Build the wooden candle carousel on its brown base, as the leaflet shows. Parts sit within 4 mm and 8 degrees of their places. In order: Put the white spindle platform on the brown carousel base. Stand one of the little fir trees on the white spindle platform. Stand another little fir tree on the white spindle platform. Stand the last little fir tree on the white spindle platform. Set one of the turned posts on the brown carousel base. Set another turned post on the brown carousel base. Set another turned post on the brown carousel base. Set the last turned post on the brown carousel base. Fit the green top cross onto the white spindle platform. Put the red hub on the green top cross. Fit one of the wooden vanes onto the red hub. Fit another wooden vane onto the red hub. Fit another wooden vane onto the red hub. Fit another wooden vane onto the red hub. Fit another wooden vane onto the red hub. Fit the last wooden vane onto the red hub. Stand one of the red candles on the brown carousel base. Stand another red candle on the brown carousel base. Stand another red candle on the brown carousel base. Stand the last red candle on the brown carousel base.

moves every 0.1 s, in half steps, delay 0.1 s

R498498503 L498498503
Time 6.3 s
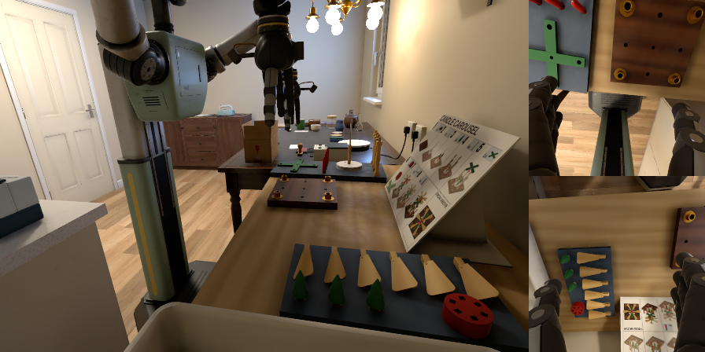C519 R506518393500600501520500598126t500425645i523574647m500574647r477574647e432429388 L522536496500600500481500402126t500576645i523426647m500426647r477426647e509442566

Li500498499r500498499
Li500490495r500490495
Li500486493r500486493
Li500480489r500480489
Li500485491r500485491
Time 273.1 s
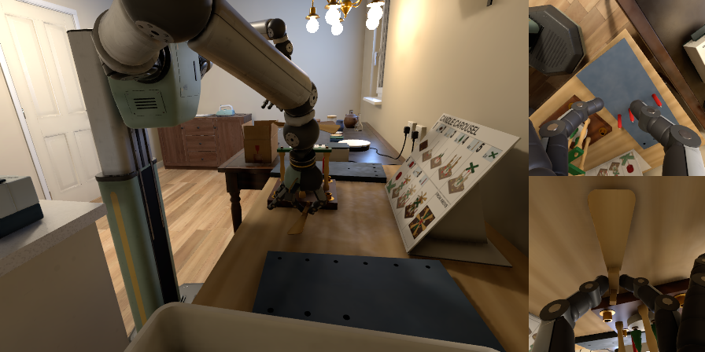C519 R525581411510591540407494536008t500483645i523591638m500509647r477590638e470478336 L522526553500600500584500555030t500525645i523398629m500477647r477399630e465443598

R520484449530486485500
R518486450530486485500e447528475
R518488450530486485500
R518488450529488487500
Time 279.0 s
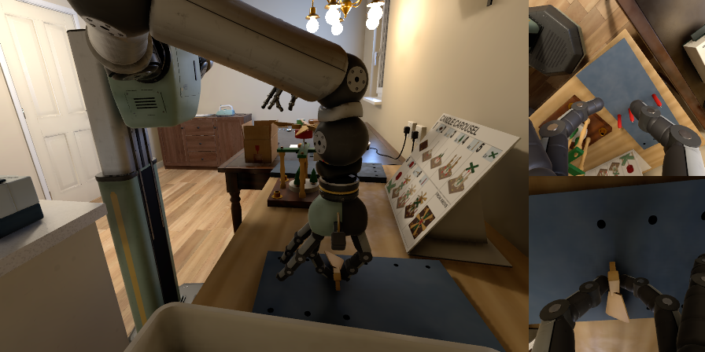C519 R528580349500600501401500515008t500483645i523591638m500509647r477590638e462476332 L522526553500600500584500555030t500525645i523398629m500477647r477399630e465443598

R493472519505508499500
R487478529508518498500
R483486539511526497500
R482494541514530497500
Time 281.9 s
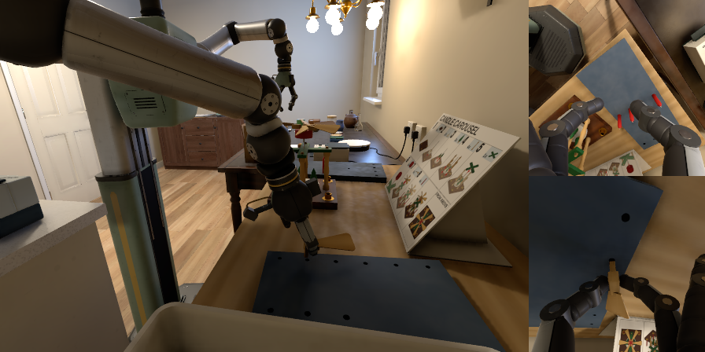C519 R521582371532594507489496599008t500483645i523592638m500509647r477590638e441484325 L522527553500600500584500555030t500525645i523398629m500477647r477399630e465443598

R500500500502530497500t500504499m500494498
R498500499501522498500i500503498r500499501
Rt500503499m500495498
Ri500503497r500501500
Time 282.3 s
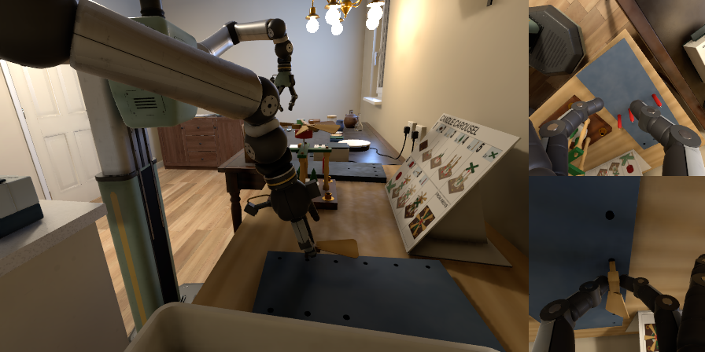C519 R521582371535594502509495599008t500483645i523592638m500509647r477590639e442484325 L522527553500600500584500555030t500525645i523398629m500477647r477399630e465443598

R499498502500500500500
hold
hold
Rr500501499
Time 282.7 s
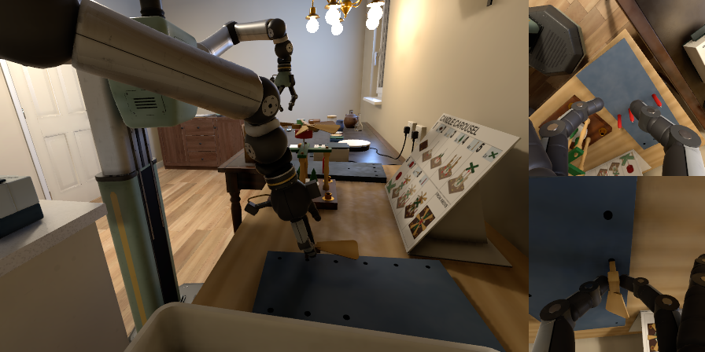C519 R521582371535594502509495599008t500483645i523591639m500509647r477591638e442484325 L522527553500600500584500555030t500525645i523398629m500477647r477399630e465443598

hold
R498498499
R497498498i500505496r500499500
hold
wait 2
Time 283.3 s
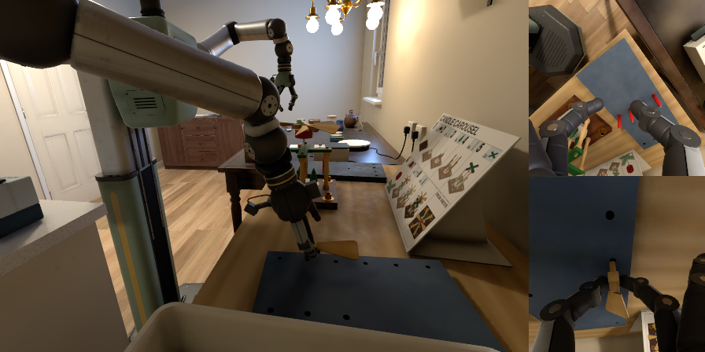C519 R521582371535594502509495599008t500483645i523591639m500509647r477590638e442484325 L522527553500600500584500555030t500525645i523398629m500477647r477399630e465443598

R500502500499502497500
R502506501499504495500
R499506502
R499504502
R497506501
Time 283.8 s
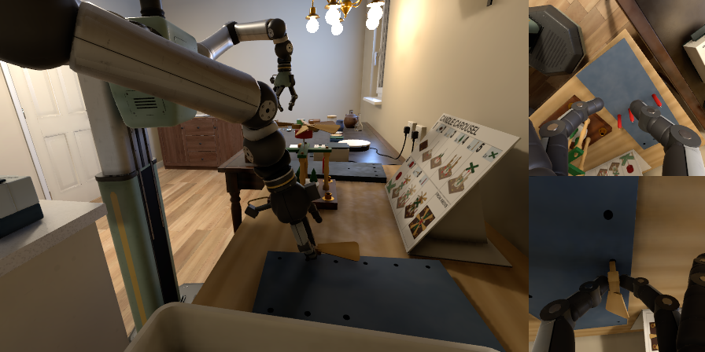C519 R521583371537593501511495599008t500483645i523591639m500509647r477590638e442484325 L522527553500600500584500555030t500525645i523398629m500477647r477399630e465443598

R497508501
hold
hold
hold
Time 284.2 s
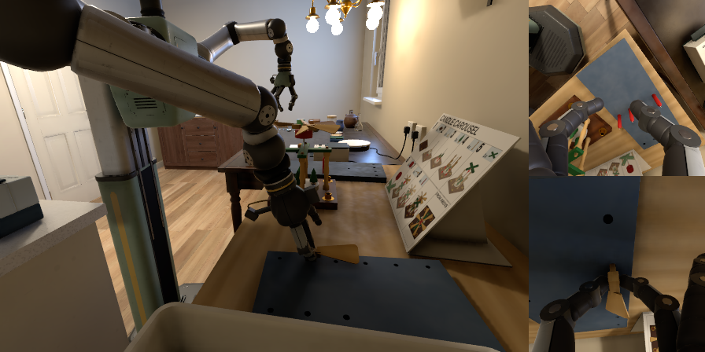C519 R521585371537593501511495599008t500483645i523591639m500509647r477590638e442485326 L522527553500600500584500555030t500525645i523398629m500477647r477399630e465443598

R498506499
R498512499e511498502
R498510499e511496502
R497504501
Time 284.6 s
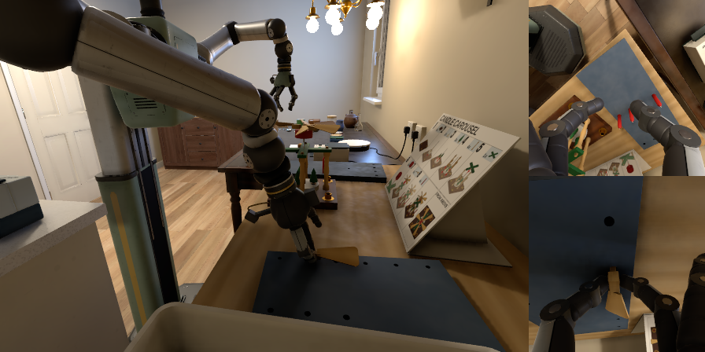C519 R521586371537593500511495599008t500483645i523591639m500509647r477590638e443484326 L522527553500600500584500555030t500525645i523398629m500477647r477399630e465443598

hold
Rt500503499m500493497
Rt500504499i500504497m500492497r500498501
R497506501i500503498r500496502
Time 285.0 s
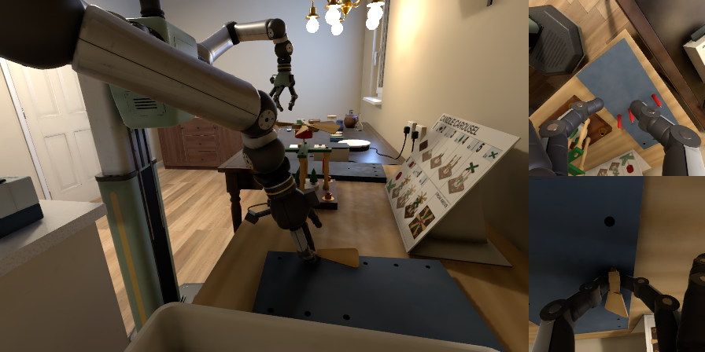C519 R521586370537593500511495599008t500483644i523591639m500509647r477590638e443484326 L522527553500600500584500555030t500525645i523398629m500477647r477399630e465443597

R497508501t500505499i500502499m500491496r500496503
R497510501i500501499r500497502
Ri500499500r500496502
hold
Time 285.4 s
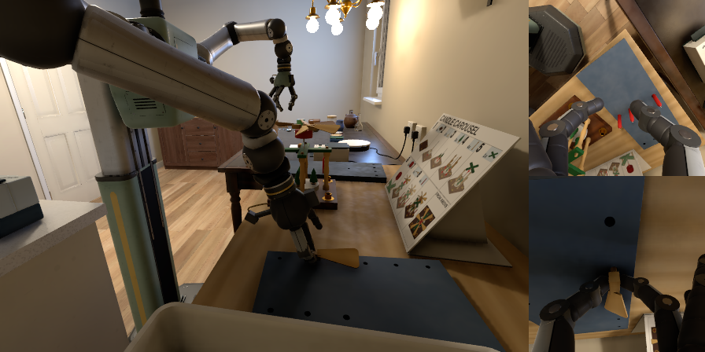C519 R521586370537593500511496599007t500484644i523592638m500509647r477586641e443484326 L522527553500600500584500555030t500525645i523398629m500477647r477399630e465443597

Ri500496502r500497502
Rt500504499i500494504
R495512501i500493504
R495514501
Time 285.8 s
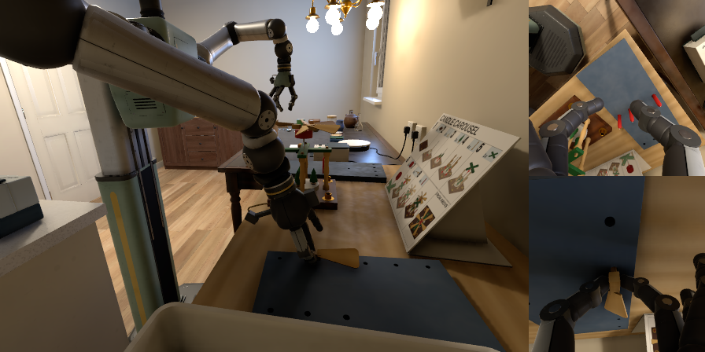C519 R521586370537593500511496599007t500484644i523586641m500509647r477583643e443484326 L522527553500600500584500555030t500525645i523398629m500477647r477399630e465443597

R495516501
Ri500498501
hold
hold
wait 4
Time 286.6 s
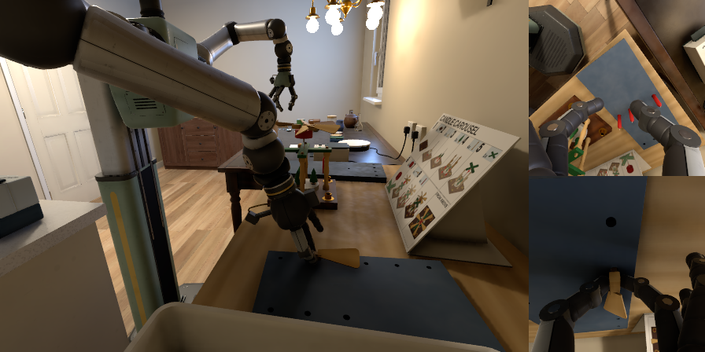C519 R521586370538593499511496599007t500484644i523583643m500509647r477583643e444484326 L522527553500600500584500555030t500525645i523398629m500477647r477399630e465443597

hold
hold
hold
hold
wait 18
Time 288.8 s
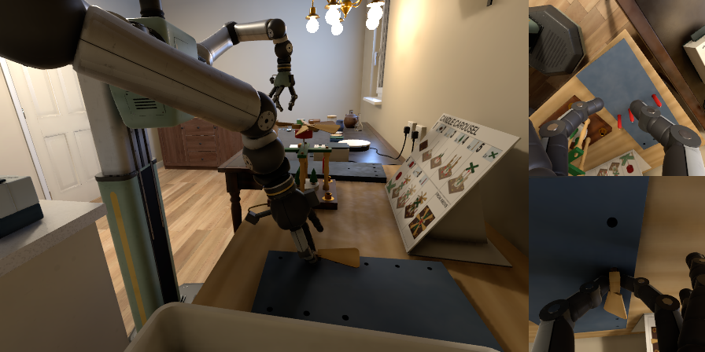C519 R521586370538593499511496599007t500484644i523583643m500509647r477583643e443484326 L522527553500600500584500555030t500525645i523398629m500477647r477399630e465443597

hold
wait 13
Rm500493497
Rt500501500m500497499
Rt500499500m500501500
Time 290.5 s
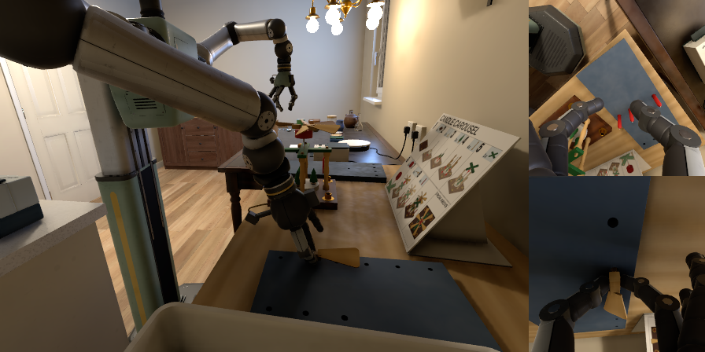C519 R521586370538593499511496599008t500484644i523583643m500510647r477583643e443484326 L522527553500600500584500555030t500525645i523398629m500477647r477399630e465443597

hold
hold
Rt500498501m500501500
Rt500496501m500503500
Rt500493501m500505500
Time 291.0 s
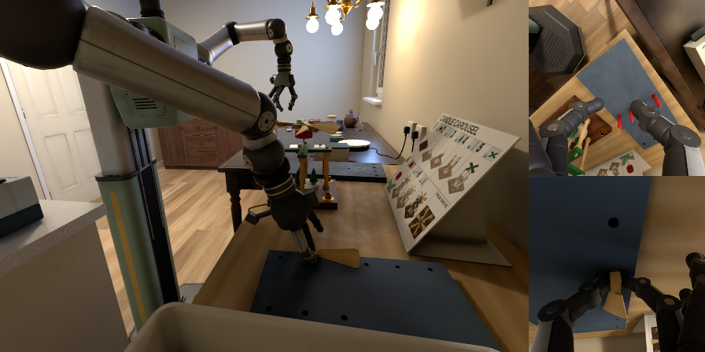C519 R521586370538593500511496599009t500484643i523583643m500511646r477583643e443484326 L522527553500600500584500555030t500525645i523398629m500477647r477399630e465443597

Rt500492502m500505500
Rt500491502m500505500
Rt500491503m500504501
Rt500491503m500503501
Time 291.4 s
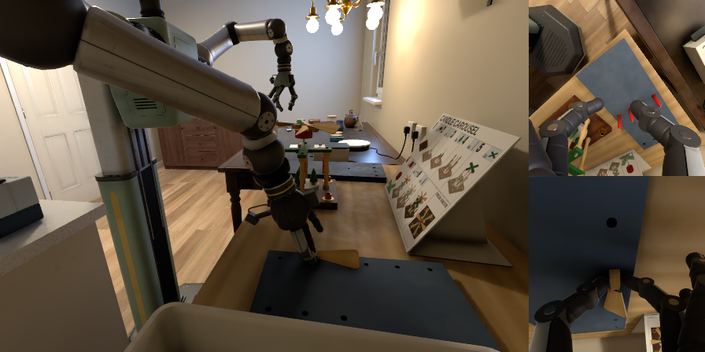C519 R521587371538593500511496599016t500482642i523583643m500515646r477583643e444484326 L522527553500600500584500555030t500525645i523398629m500477647r477399630e465443597

Rt500490503
R494510499t500490504
Rt500489504m500501501
R494508499t500494503i500520486m500504500r500520486
R492502498t500496502m500500499
R493490496t500499503i500513491m500502500r500513491
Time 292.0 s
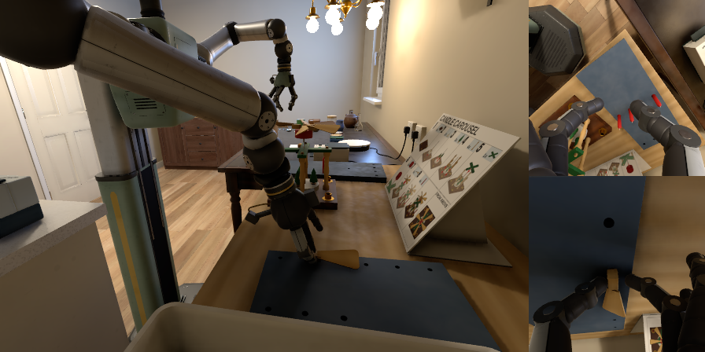C519 R521586371537593500511495599020t500480643i523591638m500518647r477591638e443484326 L522527553500600500584500555030t500525645i523398629m500477647r477399630e465443597

R497476498i500507495m500501500r500507495
R499464502t500501501
R496462502
R496474502
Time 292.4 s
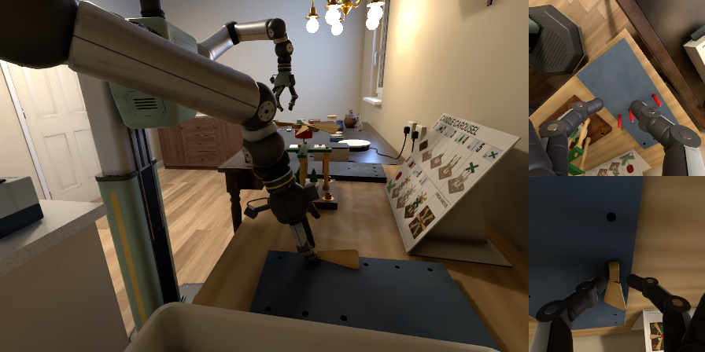C519 R521581370537593501511495599022t500478645i523602630m500519647r477602630e440483325 L522526553500600500584500555030t500525645i523398629m500477647r477399630e465443597

hold
R500498500
hold
hold
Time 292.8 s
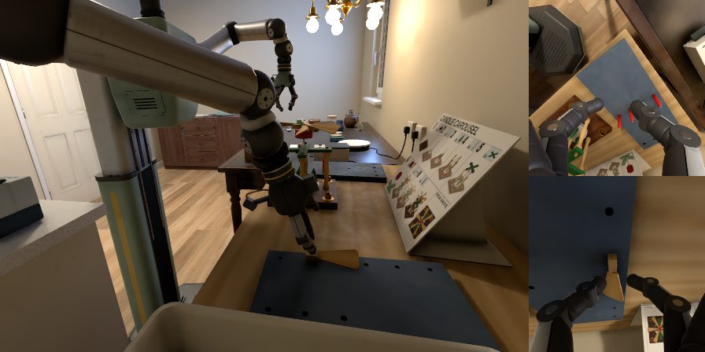C519 R521579371537593501511495599022t500479645i523602629m500519647r477602629e440483325 L522526553500600500584500555030t500525645i523398629m500477647r477399630e465443597

hold
R505472503500500504500 Lt500497500m500504500
R515444502500500512500 Lt500498499m500503499
R530420504499498521500 Lt500494499i500503503m500508498r500501501
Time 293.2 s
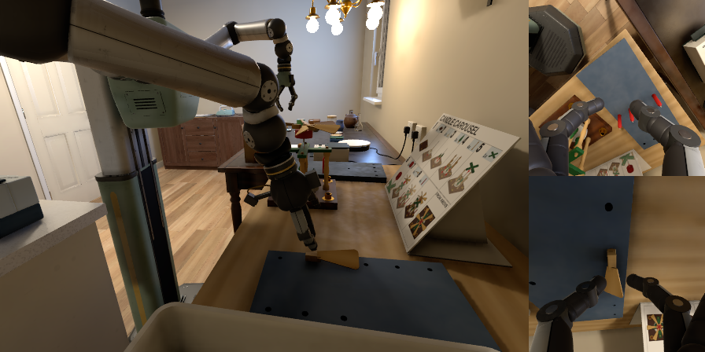C519 R522573371533594501511495599022t500479645i523602629m500519647r477602629e443481326 L522526553500600500584500555026t500523645i523398629m500479647r477399630e465443598

R539406505499498528500e583452525 Lt500497500i500499500m500502500r500499499
R545396506501500533500e600434540 Lt500498500i500501500m500503500
R547396507500500535500e601422550 Lt500496499i500501501m500507498r500501501
R541410506499500528500e586422555 Lt500500501i500498498m500499500r500498498
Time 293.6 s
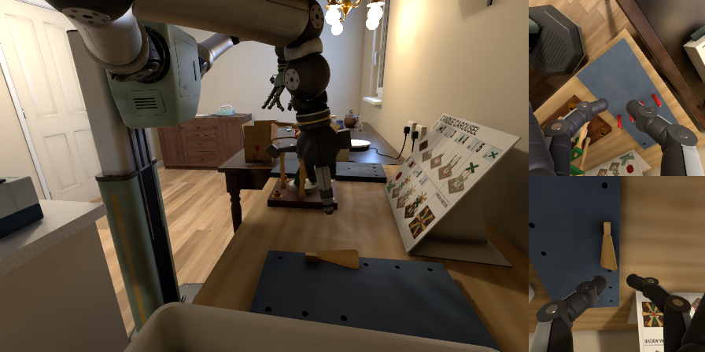C519 R531553371511599501511498599022t500479645i523602629m500519647r477602629e462469333 L522527553500600500584500555019t500520644i523400632m500484646r477399631e465443598

R533426504499500521500e564422553 Lm500498501
R522454502499500513500e543446540 Lt500501501i500497497r500498498
R515476502e527472526 Lr500498498
R507492500e515488514 Li500497497
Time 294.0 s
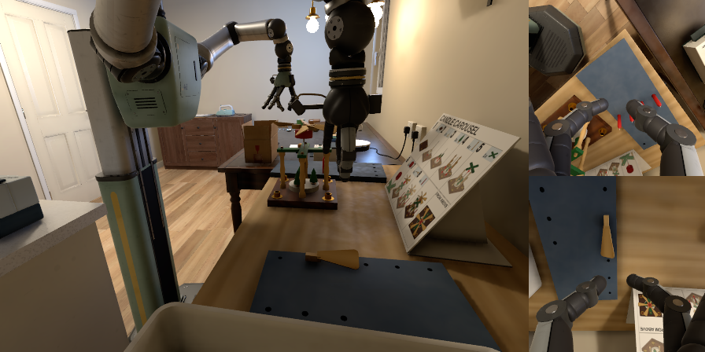C519 R537542372500600500511500599022t500479645i523602629m500519647r477602629e471457341 L522527553500600500584500555020t500520645i523400631m500482647r477400631e465443598

Lr500497497
R498500499500500500500
R497498501
L497498501
R499490502e505492503 L497490501e505488496
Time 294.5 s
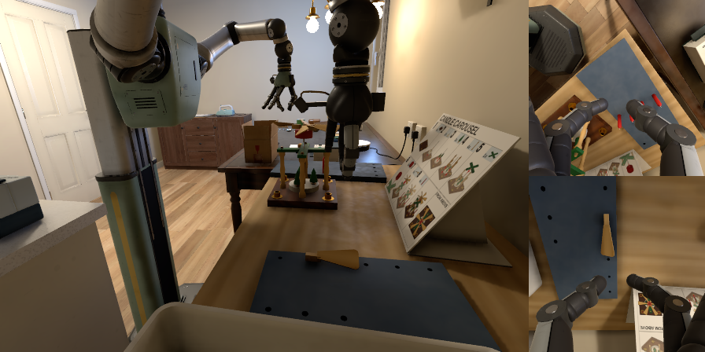C519 R537541372500600500511500599022t500479645i523602629m500519647r477602629e471456341 L522527553500600500584500555021t500520645i523399631m500482647r477400631e465443598

R497478501e505478503 L497478501e505476496
R497472501e505472503 L497472501e505472496
R497478501e505480503 L497480501e505480496
hold
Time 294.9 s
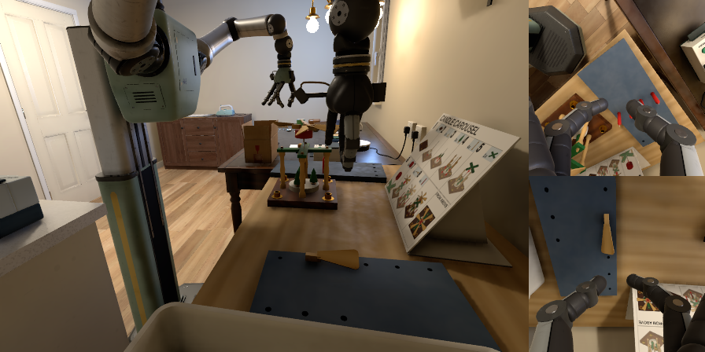C519 R537537372500600500511500599022t500479645i523602629m500519647r477602629e471452341 L522522553500600500584500555021t500520645i523399631m500482647r477400631e465438598

hold
hold
hold
hold
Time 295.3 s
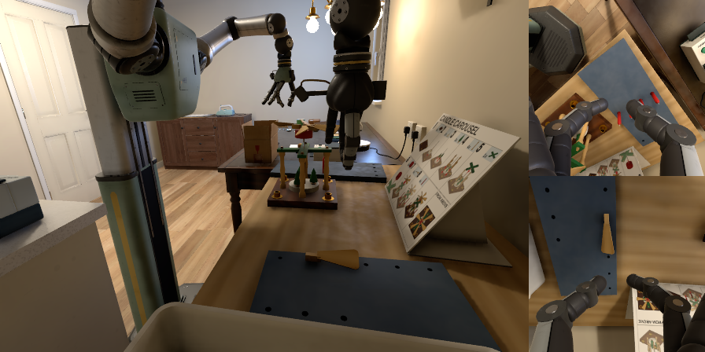C519 R538537372500600500511500599022t500479645i523602629m500519647r477602629e471452341 L523522553500600500584500555021t500520645i523399631m500482647r477400631e465438597

B500500498
B500501490
B500502478
B500502465
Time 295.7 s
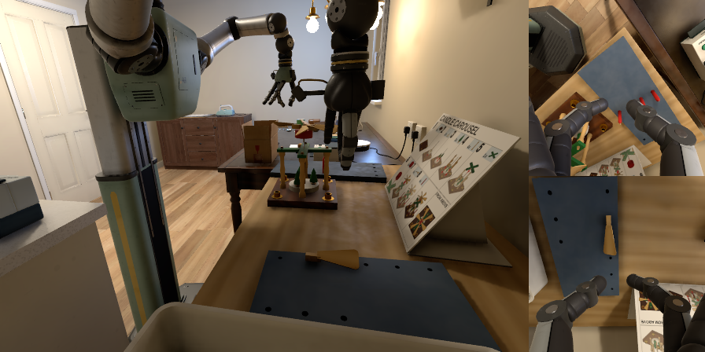C519 R534536369500600500514500599022t500479645i523602629m500519647r477602629e467452340 L525522550500600500585500552021t500520645i523399631m500482647r477400631e469438596

B500503454
B500504445
B500505437
B501505431
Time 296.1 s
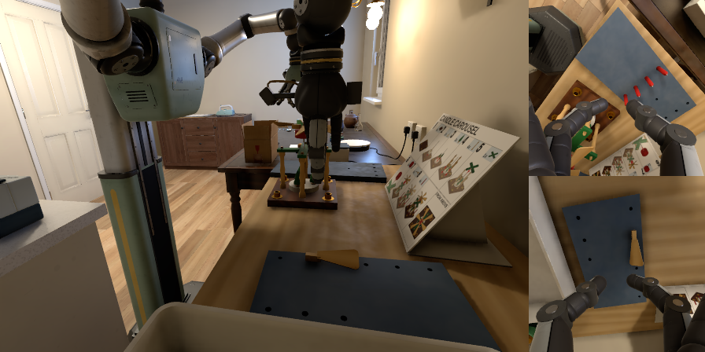C519 R516537351500600500530500595022t500479645i523602629m500519647r477602629e445452334 L537522531500600500593500537021t500520645i523399631m500482647r477400631e489438586

R497498501 L497498501 B501505426
B500505423
B500505424
B500505426
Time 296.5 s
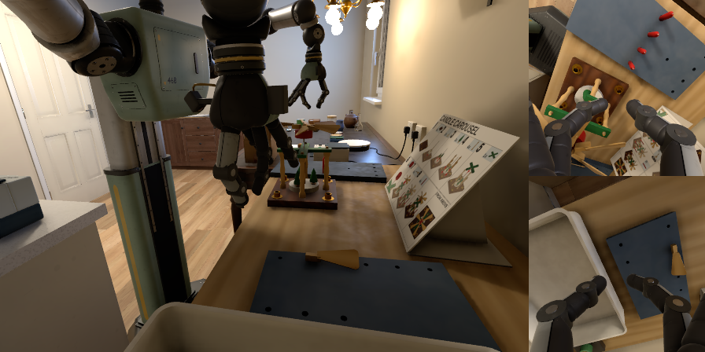C519 R486537332500600500551500586022t500479645i523602629m500519647r477602629e413452331 L548522503500600500599500515021t500520645i523399631m500482647r477400631e513438567

B500505431
B500505436
B501504444
B501503454
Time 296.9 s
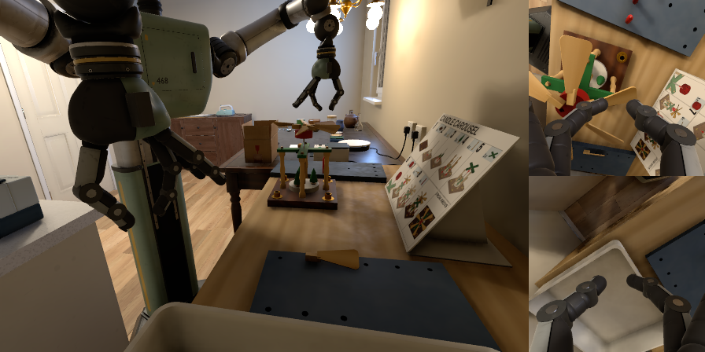C519 R458536322500600500567500574022t500479645i523602629m500519647r477602629e386452335 L551522477500600500600500496021t500520645i523399631m500482647r477400631e531438547

B500502465
B500502476
B500501488
hold
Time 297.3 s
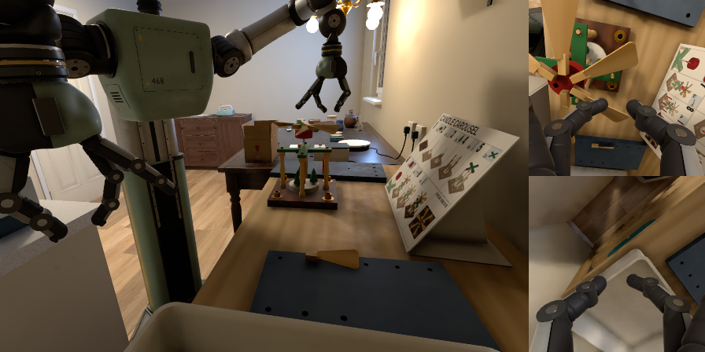C519 R446537319500600500573500569022t500479645i523602629m500519647r477602629e376452338 L552522466500600500599500488021t500520645i523399631m500482647r477400631e536438538

hold
hold
hold
hold
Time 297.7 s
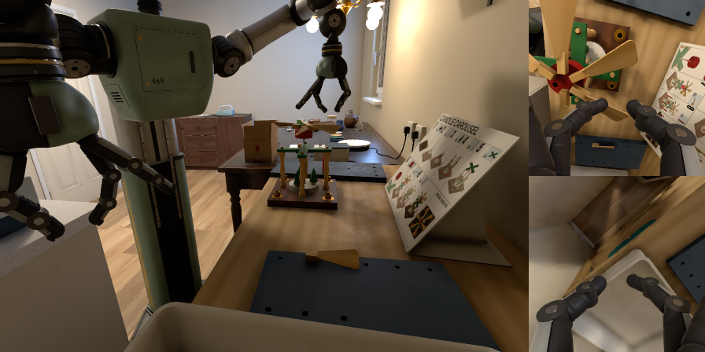C519 R446537319500600500573500569022t500479645i523602629m500519647r477602629e376452338 L552522467500600500599500488021t500520645i523399631m500482647r477400631e536438538

L492502479500494500500
L483508455500488500500
L478520433501480503500
L478532421500472504500
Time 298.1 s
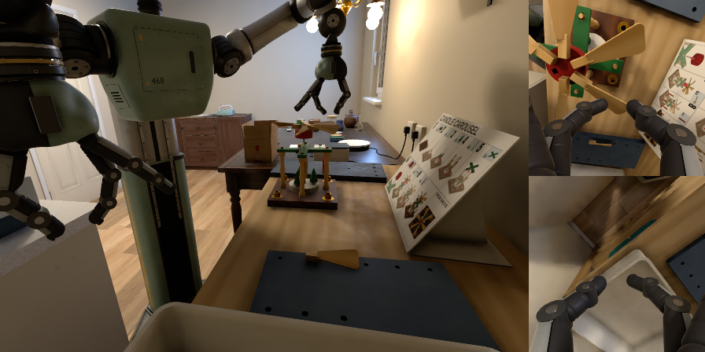C519 R446536319500600500573500569022t500479645i523602629m500519647r477602629e376452338 L549524458500600500600500497021t500520645i523399631m500482647r477400631e538436529

L477538418500468504500
L477538423501466503500e514504415
L476536427499468502500e510508422
L476536432498468503500e509516428
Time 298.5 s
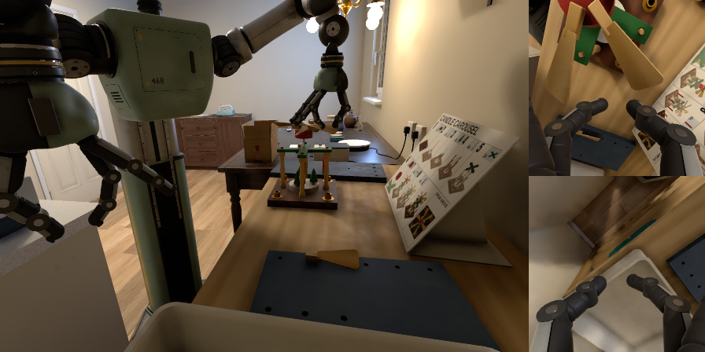C519 R447537319500600500573500569022t500479645i523602629m500519647r477602629e376452338 L544533440497600501598503522021t500520645i523399631m500482647r477400631e542437510

L478536433498466503500e508520430
L480534432498466503500
L481534435498468503500
L480534436498468503500
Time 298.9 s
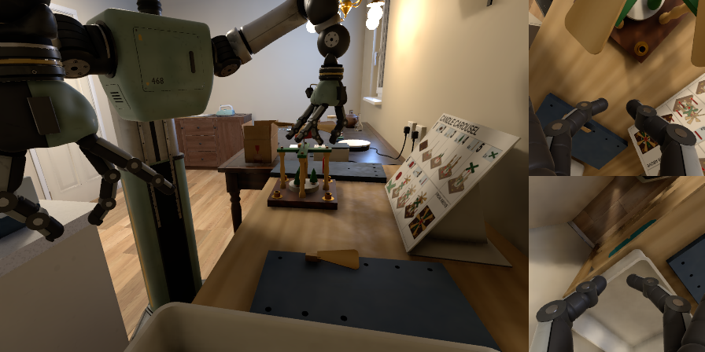C519 R446537319500600500573500569022t500479645i523602629m500519647r477602629e376452338 L540540427495600500590505543021t500520645i523399631m500482647r477400631e542440499

L480534436496468502500
L480534436496466502500
L481532439498468503500
L481532439498468503500e490530440
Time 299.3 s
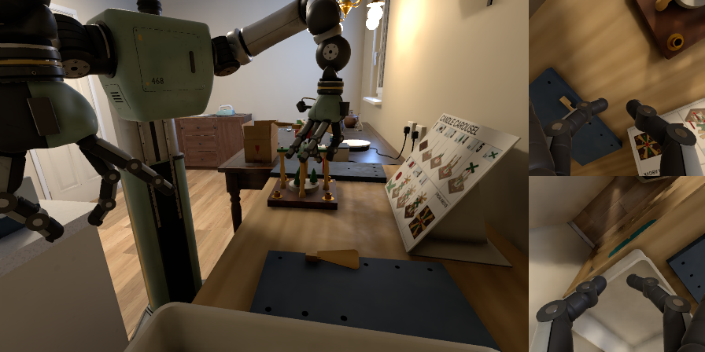C519 R446537319500600500573500569022t500479645i523602629m500519647r477602629e376452338 L536549410493600497575508566021t500520645i523399631m500482647r477400631e542449482

L480534436496468502500e489532442
L480534436496468502500e488538443
L479536434496466502500e485540444
L479536431496466502500e480542441
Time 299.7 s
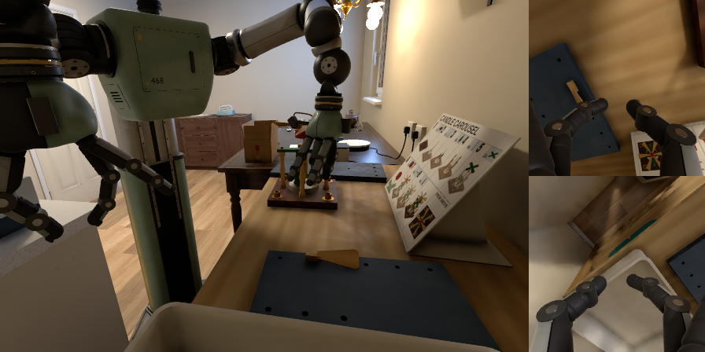C519 R446537319500600500573500569022t500479645i523602629m500519647r477602629e376452338 L531557395492599493555510583021t500520645i523399631m500482647r477400631e539456470

L479536431496468502500e475542441
L479540431496468502500
L478542428495468501500
L476544427495470501500
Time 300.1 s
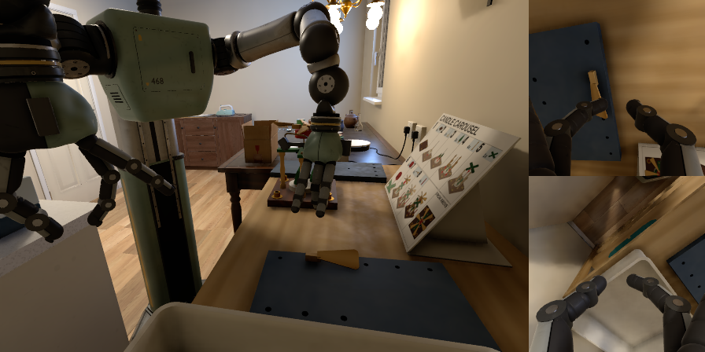C519 R446537319500600500573500569022t500479645i523602629m500519647r477602629e376452338 L527566379492599489533513593021t500520645i523399631m500482647r477400631e533466457

L482542437497474501500
L484538453497482501500
L491532473497490501500
L497526493
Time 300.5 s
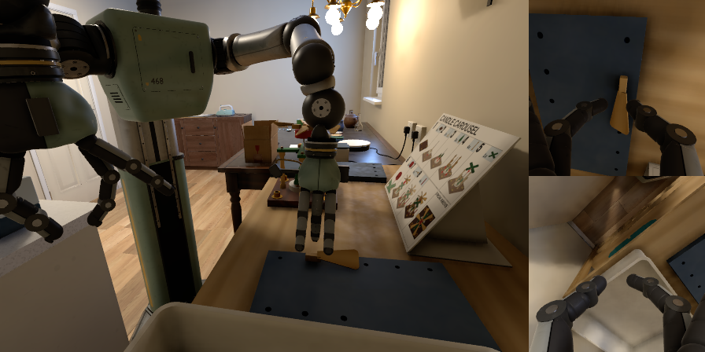C519 R446537319500600500573500569022t500479645i523602629m500519647r477602629e376452338 L523575368493599487519514597021t500520645i523399631m500482647r477400631e525475447

L501516503498500499500
hold
hold
hold
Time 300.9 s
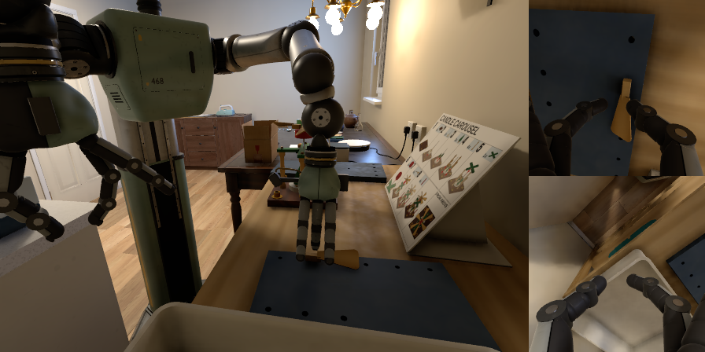C519 R446537319500600500573500569022t500479645i523602629m500519647r477602629e376452338 L523577367493599486519515597021t500520645i523399631m500482647r477400631e525476447

hold
hold
L501498505
L500498507
hold
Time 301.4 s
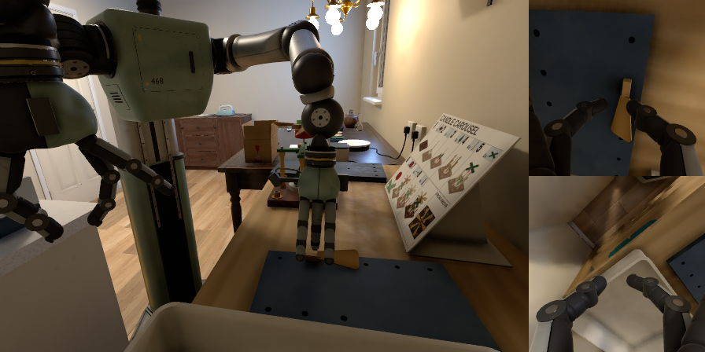C519 R446537319500600500573500569022t500479645i523602629m500519647r477602629e376452338 L523577368494599486519515597021t500520645i523399631m500482647r477400631e525476447

hold
hold
L499514506
L498528511
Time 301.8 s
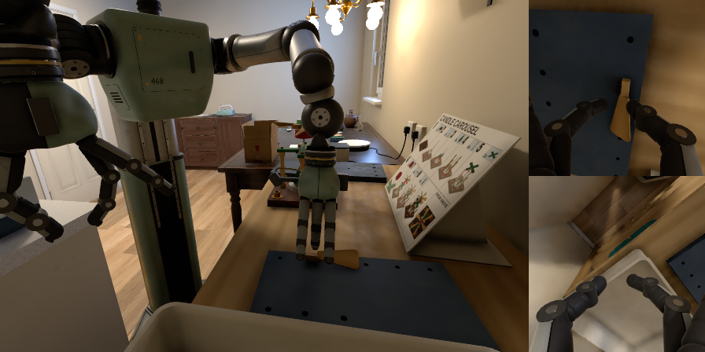C519 R446537319500600500573500569022t500479645i523602629m500519647r477602629e376452338 L523578368494599486519515597021t500520645i523399631m500482647r477400631e525477447

L498536511
L499534509
L497528505
L498518503
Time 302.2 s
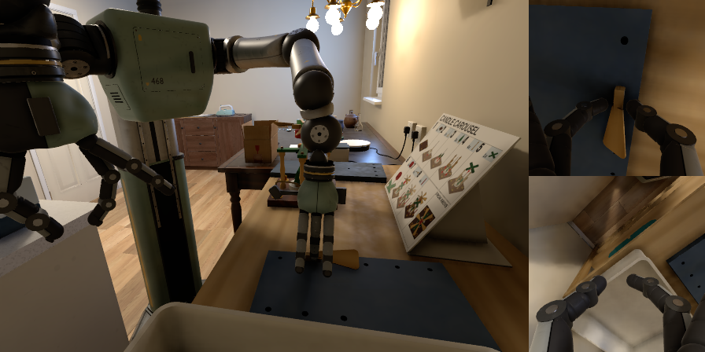C519 R446537319500600500573500569022t500479645i523602629m500519647r477602629e376452338 L523586369493599487519515597021t500520645i523399631m500482647r477400631e525482447

L499508502e490500489
Le492500490
L499506502500502500500t500501500
hold
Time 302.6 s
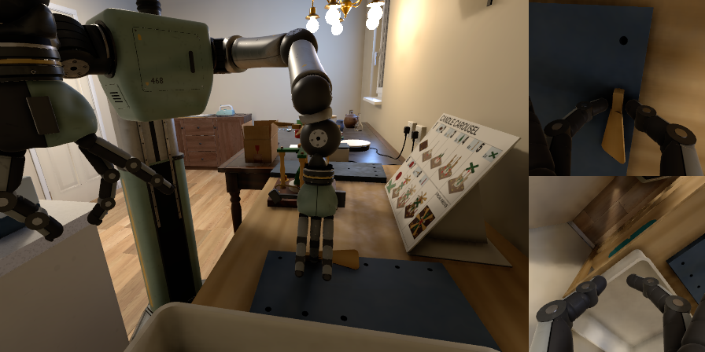C519 R446537319500600500573500569022t500479645i523602629m500519647r477602629e376452338 L523586369494599487520514597020t500519645i523399631m500482647r477400631e524481446

L499504502500500500500
hold
Lt500500501i500498498m500502500r500498498
L500500504t500497501m500505500
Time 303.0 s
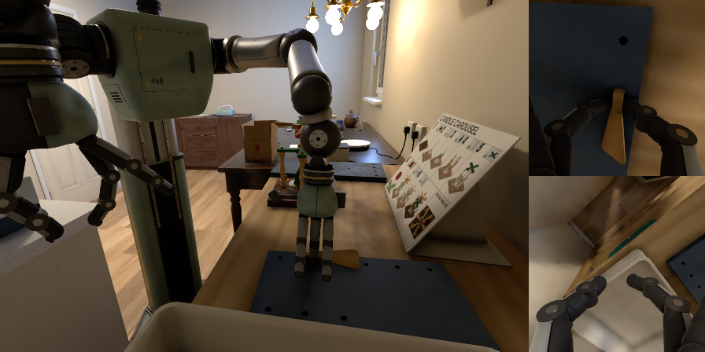C519 R446537319500600500573500569022t500479645i523602629m500519647r477602629e376452338 L523586369494599487520514597020t500520644i523399631m500482647r477400631e524481446

L500498504
Lt500496500m500505500
L499498502t500495500m500505500
Lt500495500m500505500
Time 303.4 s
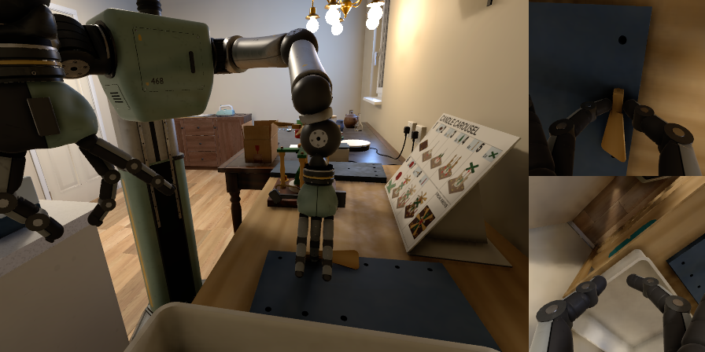C519 R446537319500600500573500569022t500479645i523602629m500519647r477602629e376452338 L523586369494599487520514597011t500516645i523400631m500488647r477400632e524481446

Lt500498500m500503500
Lt500498499i500498498m500506498r500498498
L498498503500500500500t500496498i500502501m500509496r500501501
Li500504503r500504503
